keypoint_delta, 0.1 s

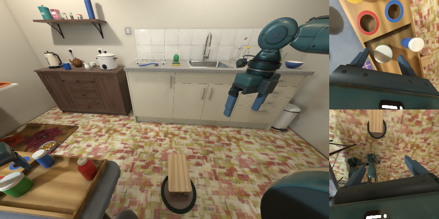R 262 204 310, 0 100 0, 96 0 29, 110. L -511 375 176, -17 98 13, 64 1 77, 81. Base. Camera 473, 0 55 84, 100 0 0

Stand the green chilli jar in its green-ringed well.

R500500500 L497519502 B500500500
